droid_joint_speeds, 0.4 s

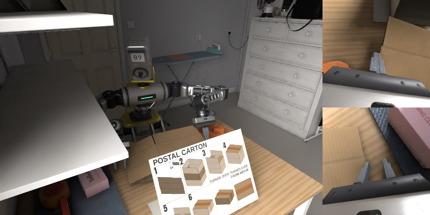R joints 69 63 -72 131 53 -87 71, 432 -243 776, 49 -8 -87, -12 -99 3, 36. L joints 88 59 -77 120 69 -84 56, 477 219 852, 50 -3 -86, -8 -100 -1, 0. Torso joints 230. Base. Camera 1261 -309 1495, -85 30 -44, 34 94 -2

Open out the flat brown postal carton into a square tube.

[0.04, -0.14, 0.01, -0.01, 0.00, -0.11, 0.08, 0.29, 0.18, 0.04, 0.16, -0.11, 0.25, -0.18, -0.18, 1.00, 0.000, 0.000, 0.000, 0.000]
